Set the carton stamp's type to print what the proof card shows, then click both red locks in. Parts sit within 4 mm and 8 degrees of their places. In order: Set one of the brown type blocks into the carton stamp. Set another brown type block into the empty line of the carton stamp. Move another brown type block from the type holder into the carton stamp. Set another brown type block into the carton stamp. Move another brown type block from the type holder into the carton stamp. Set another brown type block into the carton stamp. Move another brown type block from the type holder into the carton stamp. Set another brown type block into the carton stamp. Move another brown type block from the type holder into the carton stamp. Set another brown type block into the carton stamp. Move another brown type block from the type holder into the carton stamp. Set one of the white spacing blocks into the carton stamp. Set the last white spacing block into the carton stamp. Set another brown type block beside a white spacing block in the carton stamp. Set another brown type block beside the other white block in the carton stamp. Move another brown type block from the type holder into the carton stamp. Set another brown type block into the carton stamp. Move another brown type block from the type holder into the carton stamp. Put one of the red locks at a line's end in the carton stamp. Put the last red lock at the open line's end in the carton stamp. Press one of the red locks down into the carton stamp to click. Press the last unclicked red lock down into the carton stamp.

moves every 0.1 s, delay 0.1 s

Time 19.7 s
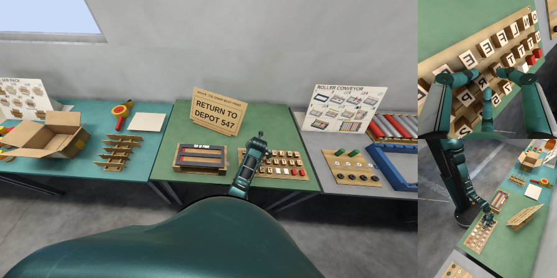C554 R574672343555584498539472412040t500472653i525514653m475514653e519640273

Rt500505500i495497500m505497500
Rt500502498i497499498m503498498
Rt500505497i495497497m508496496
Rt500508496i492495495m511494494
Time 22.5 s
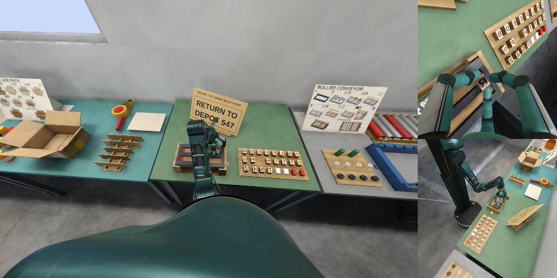C554 R513651347554584496536473411024t500476652i511506648m479512652e497638282

hold
R501501500
R502502500500499500500
R502503500
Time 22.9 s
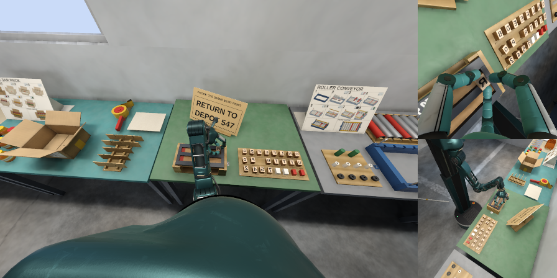C554 R514652347554584496536473411024t500476652i511506648m479512652e497638282

R502504500
R502505500
R501505500
R501505500
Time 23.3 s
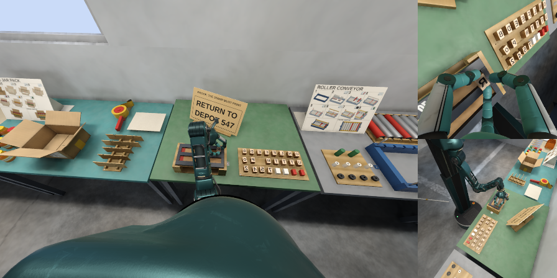C554 R514653347554584497537473411024t500476652i511506648m479512652e497639281

R502505500
R502504500
R502502500
R502500500
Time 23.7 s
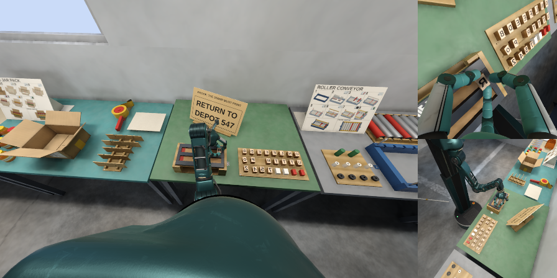C554 R515655347554584497536473411024t500476652i511506648m479512652e498639280

hold
hold
R500500500
hold
Rt500504499m505497498
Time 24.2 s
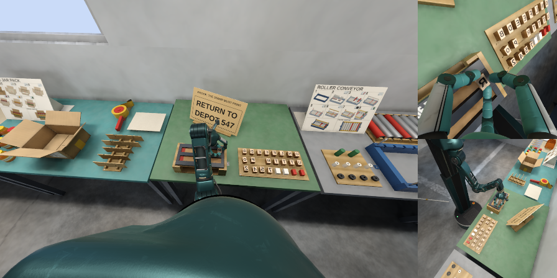C554 R515655347554584497536473411024t500476652i511506648m479512652e498639279

Rt500499500m501500500
Ri501501500m499500500
Rt500499500i502501500m499501500
Rt500498499i503502500m498501499
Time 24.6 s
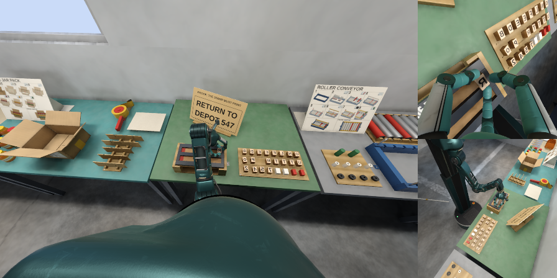C554 R515655347554584497536473411026t500474652i511506648m478513653e498639279

Rt500498500m498501500
Rt500498500m498501500
Rt500499500i504502501
Ri507504503
